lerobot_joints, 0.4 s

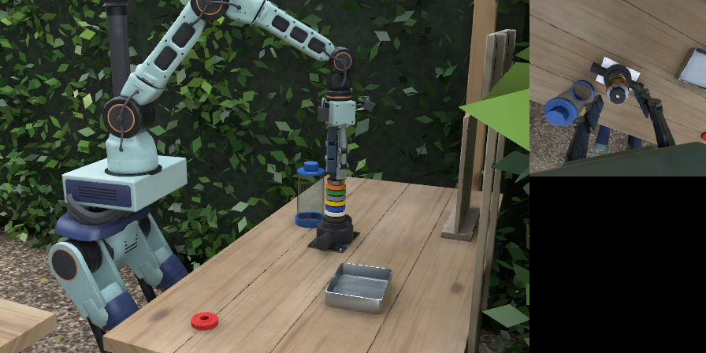R joints -10 33 14 89 -9 60 -8, 534 186 965, -1 0 -100, 57 -82 0, 66. Torso joints 337. Base. Camera 877 -1241 1344, -34 90 -26, 93 35 -1
{"j1.pos": -10.3, "j2.pos": 33.3, "j3.pos": 14.1, "j4.pos": 88.5, "j5.pos": -9.0, "j6.pos": 59.9, "j7.pos": -7.7, "grip.pos": 48, "t1.pos": 336.9, "forward.pos": 0.0, "left.pos": 0.0, "turn_left.pos": 0.0}

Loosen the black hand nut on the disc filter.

{"j1.pos": -19.0, "j2.pos": 32.6, "j3.pos": 1.7, "j4.pos": 88.8, "j5.pos": -1.1, "j6.pos": 59.0, "j7.pos": 41.9, "grip.pos": 48, "t1.pos": 336.9, "forward.pos": -0.1, "left.pos": 0.0, "turn_left.pos": 0.0}
